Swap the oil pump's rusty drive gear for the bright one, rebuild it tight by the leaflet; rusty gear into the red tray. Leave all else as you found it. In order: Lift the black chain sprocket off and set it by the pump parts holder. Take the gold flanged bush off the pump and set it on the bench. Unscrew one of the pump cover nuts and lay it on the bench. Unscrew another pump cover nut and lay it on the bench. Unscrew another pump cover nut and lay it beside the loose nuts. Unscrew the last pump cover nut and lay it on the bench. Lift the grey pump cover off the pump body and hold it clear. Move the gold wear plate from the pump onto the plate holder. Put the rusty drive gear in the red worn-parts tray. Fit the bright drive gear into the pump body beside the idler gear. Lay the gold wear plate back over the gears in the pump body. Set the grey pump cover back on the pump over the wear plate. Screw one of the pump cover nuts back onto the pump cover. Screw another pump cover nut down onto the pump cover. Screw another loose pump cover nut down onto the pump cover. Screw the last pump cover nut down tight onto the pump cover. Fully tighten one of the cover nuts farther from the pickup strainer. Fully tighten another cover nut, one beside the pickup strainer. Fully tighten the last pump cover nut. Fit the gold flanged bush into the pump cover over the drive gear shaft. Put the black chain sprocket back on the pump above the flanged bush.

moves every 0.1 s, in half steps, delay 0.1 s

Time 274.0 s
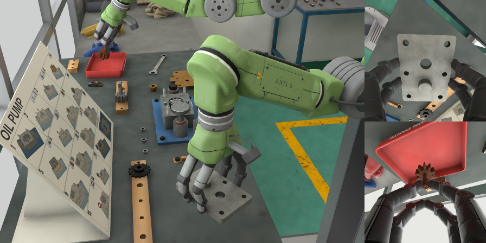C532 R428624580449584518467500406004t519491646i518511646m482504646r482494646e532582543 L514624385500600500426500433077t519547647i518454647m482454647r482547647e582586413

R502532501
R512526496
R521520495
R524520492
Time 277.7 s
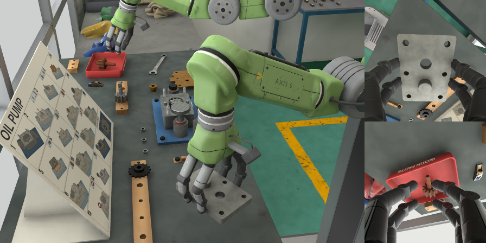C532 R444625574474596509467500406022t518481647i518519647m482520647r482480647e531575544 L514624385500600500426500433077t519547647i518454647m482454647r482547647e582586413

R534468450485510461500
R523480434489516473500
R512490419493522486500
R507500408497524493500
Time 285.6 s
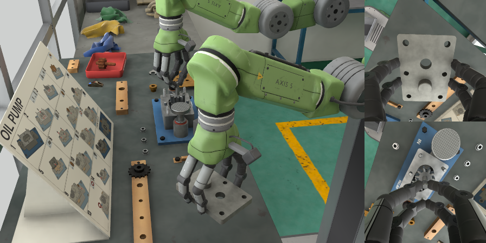C532 R493618487500600500422500437004t518490646i518510646m482505646r482495646e562583511 L515624384500600500426500433077t519547647i518454647m482454647r482547647e582586413

R503508502
R503508502
R503508502
R503510502e498504499
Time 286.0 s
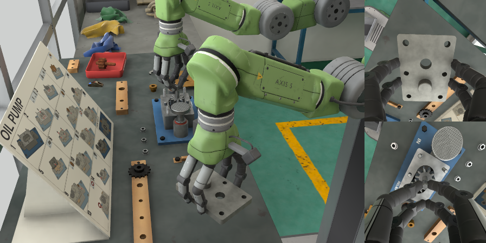C532 R493620487500600500422500437004t518490646i518510646m482505646r482495646e563584511 L514624384500600500426500433077t519547647i518454647m482454647r482547647e582586413

R502508501e500500500
R502508501
R502506501
R503506499
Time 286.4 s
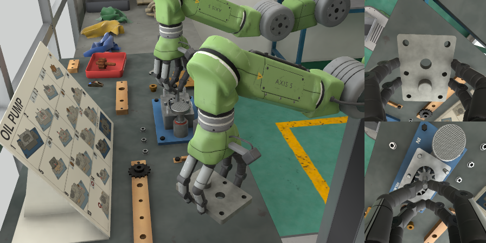C532 R493623487500600500422500437004t518490646i518510646m482505646r482495646e563585511 L514624384500600500426500433077t519547647i518454647m482454647r482547647e582586413

R503504499e500498500 Le498500499
R504504501e502494501 Le498502499
R504504501e500498500
R503506502e498504499
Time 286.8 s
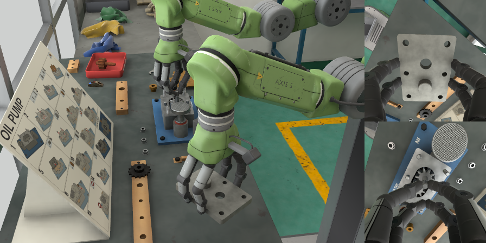C532 R493624487500600500422500437004t518490646i518510646m482505646r482495646e563585511 L514624384500600500426500433077t519547647i518454647m482454647r482547647e582586413

R503506502e498504499
R502506504e498504499
R502508504e498506499
R503508502e498506499
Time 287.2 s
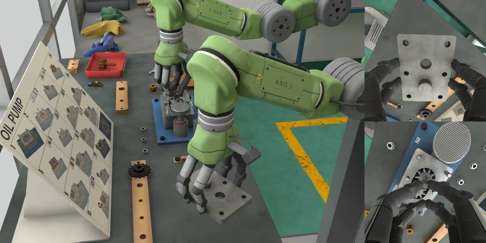C532 R494626487500600500422500437004t518490646i518510646m482505646r482495646e564586511 L514624384500600500426500433077t519547647i518454647m482454647r482547647e582586413

R503506502e500504500
R502502501e498500499
hold
hold
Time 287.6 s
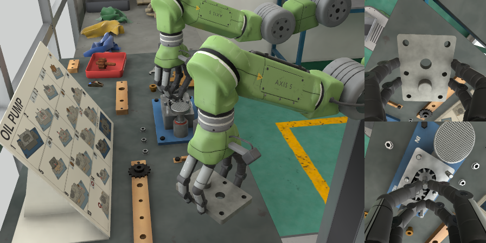C532 R493628487500600500422500437004t518490646i518510646m482505646r482495646e564586511 L515624384500600500426500433077t519547647i518454647m482454647r482547647e582586413

R503498502
R503500502t500513494i500481491m500483491r500517491
Rt500504498i500493497m500494497r500506497
Rt500499500i500501500m500501500r500499500
Rt500499500i500501500m500501500r500499500
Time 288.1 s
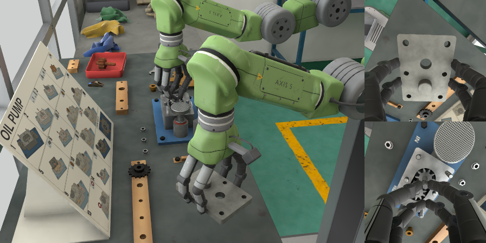C532 R493628487500600500422500437008t518489647i518512647m482507646r482493646e564586511 L514624384500600500426500433077t519547647i518454647m482454647r482547647e582586413

Rt500498500i500502500m500502500r500498500
Rt500498500i500502500m500502500r500498500
Rt500494500i500505500m500507500r500493500
Rt500493500i500507500m500510500r500490500
Rt500495500i500505500m500509500r500490500
Rm500506500
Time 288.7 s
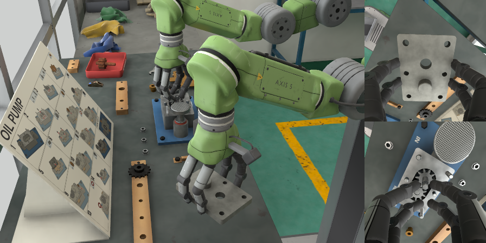C532 R494628487500600500422500437017t518483647i518516647m482512646r482488646e564587511 L515624384500600500426500433077t519547647i518454647m482454647r482547647e582586413

hold
Rm500502500
R502496501
R502480501
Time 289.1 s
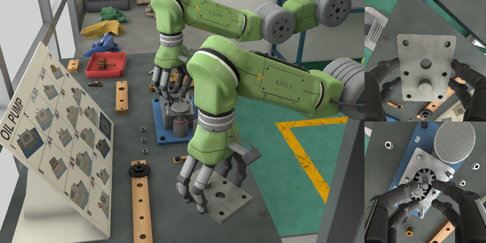C532 R494628487500600500422500437022t518481647i518519647m482519646r482481646e564586511 L515624384500600500426500433077t519547647i518454647m482454647r482547647e582586413

R501466503t500497500i500503500m500503500r500497500
R503472509500506500500t500492500i500508500m500508500r500492500
R506484523502514501500t500486500i500513500m500513500r500486500
R510490543505526503500t500483500i500517500m500517500r500483500
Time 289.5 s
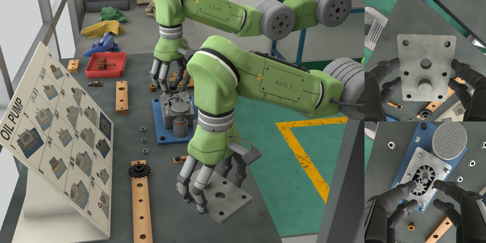C532 R494623488500600500420500440031t518476647i518523647m482523646r482477646e564584511 L514624384500600500426500433077t519547647i518454647m482454647r482547647e582586413

R512486561507536504500t500482500i500519500m500519500r500481500
R515482578508546503500t500482500i500519500m500519500r500481500
R515482588508550503500t500482500i500519500m500519500r500481500
R518486592509544501500t500482500i500519500m500519500r500481500
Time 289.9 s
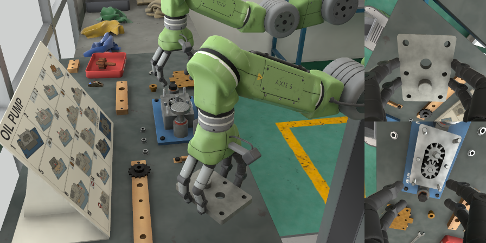C532 R496620502498600505406500465074t518454647i518544647m482544647r482455647e567584515 L515624384500600500426500433077t519547647i518454647m482454647r482547647e582586413

R518492592509534501500t500485500i500519499m500519500r500481500
R518500592507522500500t500482500i500519499m500519500r500481500e514508522
R519508593504512501500t500488500i500515499m500515499r500485499e513518521 Le498498499
R519512593
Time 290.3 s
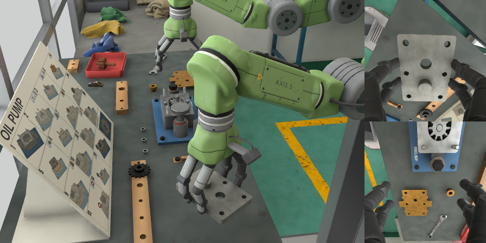C532 R499619521498599510401500486119t518432647i518568647m482568647r482432647e572584520 L515624384500600500426500433077t519547647i518454647m482454647r482547647e582586413

R519514593t500494499m500504500r500497500
R518524587501500498500t500497499
R514532582
R509542572
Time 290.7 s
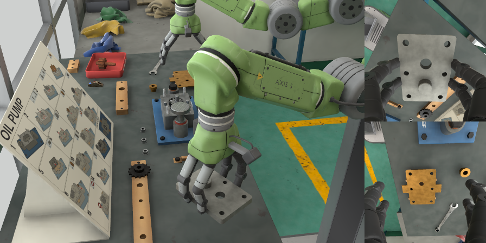C532 R503625542499600510401500487126t518426646i518574646m482575647r482426647e575589525 L515624385500600500426500433077t519547647i518454647m482454647r482547647e582586413

R506552562m500499500
R504552548e500524510
R501542537
R504522519
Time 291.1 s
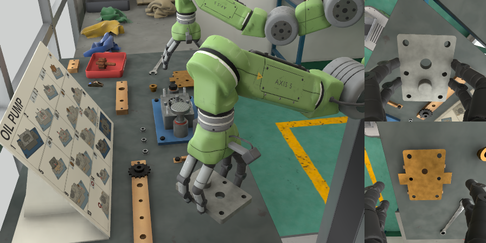C532 R503635553499599510401501487126t518426646i518574646m482574647r482426647e575595527 L514624385500600500426500433077t519547647i518454647m482454647r482547647e582586413

R503506507
hold
hold
hold
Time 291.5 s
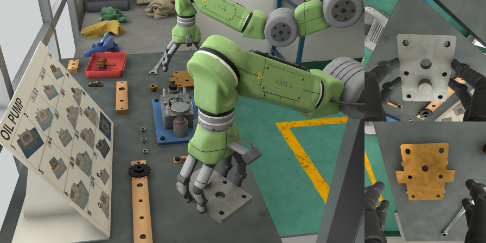C532 R503636554499599510401500487126t518426646i518574646m482574647r482426647e575595527 L515624385500600500426500433077t519547647i518454647m482454647r482547647e582586413

hold
hold
R503500499
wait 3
R502512497
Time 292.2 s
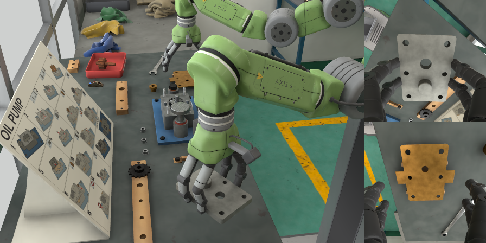C532 R503636554499599511401500487126t518426646i518574646m482574647r482426647e575595527 L515624385500600500426500433077t519547647i518454647m482454647r482547647e582586413

R503526495
R505532496
R503530499
R502526501
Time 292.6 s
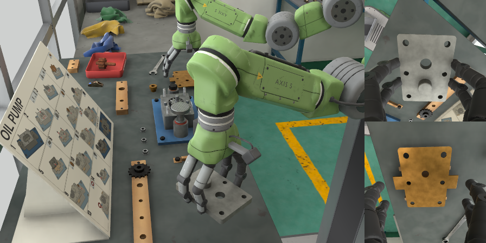C532 R503642553499599511401500487126t518426646i518574646m482574647r482426647e576599527 L514624385500600500426500433077t519547647i518454647m482454647r482547647e582586413

R502522501
R503516499
R503512499
hold
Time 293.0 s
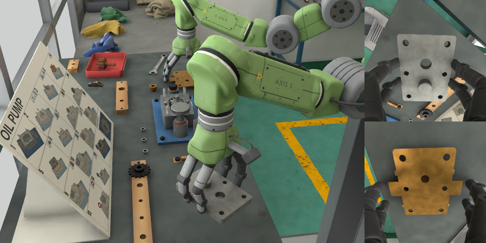C532 R503646553499599511401500487126t518426646i518574646m482574647r482426647e577601527 L514624385500600500426500433077t519547647i518454647m482454647r482547647e582586413

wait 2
Rt500507500i500494500m500494500r500506500
Rt500512500i500488500m500489500r500511500
Rt500513500i500488500m500488500r500511500
Rt500510501i500488500m500489500r500511500
